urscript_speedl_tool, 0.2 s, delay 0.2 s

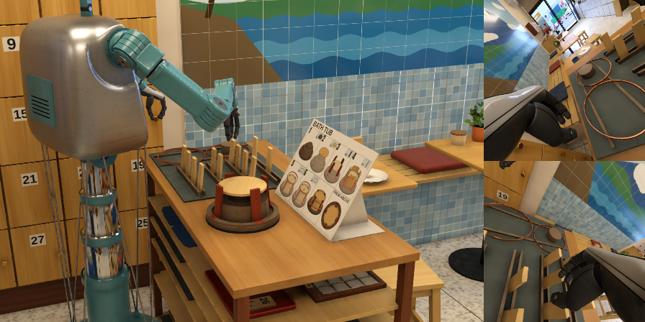R -51 693 2251, -2 100 -7, 31 8 95, 30, tips 15 24 125, 22 69 126, 4 70 125. L -363 688 2521, 0 100 0, -82 0 -57, 20, tips 15 -29 125, 21 -64 126, 4 -64 125. Base. Camera 864, 0 33 94, 100 1 0

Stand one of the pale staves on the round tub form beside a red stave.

speedl(in_tool([0.103, 0.153, -0.006, 0.04, 0.14, 1.23]), a=5) # right
rq_move(174) # right
set_thumb([0.000, 0.000, 0.000]) # right
set_index([0.000, 0.000, 0.000]) # right
set_middle([0.000, 0.000, 0.000]) # right
speedl(in_tool([0.000, 0.000, 0.000, 0.00, 0.00, 0.00]), a=5) # left
rq_move(203) # left
set_thumb([0.000, 0.000, 0.000]) # left
set_index([0.000, 0.000, 0.000]) # left
set_middle([0.000, 0.000, 0.000]) # left
set_base([0.000, 0.000, 0.00])
